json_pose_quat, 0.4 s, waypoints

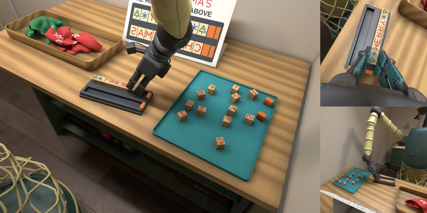R 630 -108 56, -28 38 -88, 81 59 0, 23. Base. Camera 395 -594 523, 38 57 -73, 84 -54 1
{"arm": {"position": [0.630, -0.108, 0.056], "rotation": [0.220, -0.439, -0.864, -0.111], "gripper": 0.023}, "base": [0.000, 0.000, 0.000]}

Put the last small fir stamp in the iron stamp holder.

{"arm": {"position": [0.630, -0.107, 0.054], "rotation": [0.220, -0.439, -0.864, -0.112], "gripper": 0.017}}
